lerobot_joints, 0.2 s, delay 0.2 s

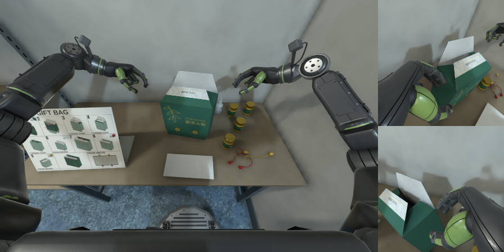R joints 60 53 -39 89 98 -64 31, 558 -209 1093, -12 73 -67, 99 15 -1, 41, tips 15 19 124, 24 75 125, 6 75 125, -10 40 66, -21 39 60. L joints 85 47 -74 62 132 -73 -5, 566 205 1091, -40 -62 -68, -85 53 1, 41, tips 15 -19 124, 24 -74 126, 6 -75 125, -10 -40 66, -22 -39 59. Torso joints 427. Base. Head 0 50. Camera 101 0 1392, 64 0 -77, 0 -100 0
{"right_j1.pos": 59.9, "right_j2.pos": 53.0, "right_j3.pos": -38.5, "right_j4.pos": 88.6, "right_j5.pos": 98.2, "right_j6.pos": -64.5, "right_j7.pos": 31.2, "right_grip.pos": 42, "right_thumb_x.pos": 14.9, "right_thumb_y.pos": 19.2, "right_thumb_z.pos": 124.1, "right_index_x.pos": 23.9, "right_index_y.pos": 74.6, "right_index_z.pos": 125.4, "right_middle_x.pos": 6.3, "right_middle_y.pos": 75.1, "right_middle_z.pos": 125.5, "right_ring_x.pos": -9.8, "right_ring_y.pos": 40.2, "right_ring_z.pos": 66.1, "right_little_x.pos": -21.4, "right_little_y.pos": 39.2, "right_little_z.pos": 59.9, "left_j1.pos": 85.0, "left_j2.pos": 46.9, "left_j3.pos": -73.9, "left_j4.pos": 61.6, "left_j5.pos": 132.3, "left_j6.pos": -73.3, "left_j7.pos": -5.4, "left_grip.pos": 42, "left_thumb_x.pos": 15.4, "left_thumb_y.pos": -18.9, "left_thumb_z.pos": 124.3, "left_index_x.pos": 23.7, "left_index_y.pos": -74.5, "left_index_z.pos": 125.7, "left_middle_x.pos": 6.4, "left_middle_y.pos": -74.7, "left_middle_z.pos": 125.3, "left_ring_x.pos": -9.8, "left_ring_y.pos": -40.3, "left_ring_z.pos": 65.8, "left_little_x.pos": -21.6, "left_little_y.pos": -39.2, "left_little_z.pos": 59.0, "t1.pos": 427.2, "forward.pos": 0.0, "left.pos": 0.0, "turn_left.pos": 0.0, "pan.pos": -0.1, "tilt.pos": 49.9}

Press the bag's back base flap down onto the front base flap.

{"right_j1.pos": 54.6, "right_j2.pos": 51.4, "right_j3.pos": -39.8, "right_j4.pos": 88.5, "right_j5.pos": 96.2, "right_j6.pos": -59.1, "right_j7.pos": 28.7, "right_grip.pos": 42, "right_thumb_x.pos": 15.0, "right_thumb_y.pos": 19.0, "right_thumb_z.pos": 124.1, "right_index_x.pos": 23.8, "right_index_y.pos": 73.7, "right_index_z.pos": 125.6, "right_middle_x.pos": 6.3, "right_middle_y.pos": 74.5, "right_middle_z.pos": 125.0, "right_ring_x.pos": -9.8, "right_ring_y.pos": 40.2, "right_ring_z.pos": 66.1, "right_little_x.pos": -21.4, "right_little_y.pos": 39.3, "right_little_z.pos": 59.6, "left_j1.pos": 80.4, "left_j2.pos": 47.2, "left_j3.pos": -76.4, "left_j4.pos": 64.2, "left_j5.pos": 133.8, "left_j6.pos": -67.6, "left_j7.pos": -9.1, "left_grip.pos": 42, "left_thumb_x.pos": 15.5, "left_thumb_y.pos": -19.2, "left_thumb_z.pos": 124.7, "left_index_x.pos": 23.7, "left_index_y.pos": -74.5, "left_index_z.pos": 125.7, "left_middle_x.pos": 6.6, "left_middle_y.pos": -74.2, "left_middle_z.pos": 125.6, "left_ring_x.pos": -9.9, "left_ring_y.pos": -39.6, "left_ring_z.pos": 65.2, "left_little_x.pos": -21.4, "left_little_y.pos": -39.2, "left_little_z.pos": 58.8, "t1.pos": 426.1, "forward.pos": 0.2, "left.pos": 0.1, "turn_left.pos": 0.0, "pan.pos": 0.0, "tilt.pos": 49.9}
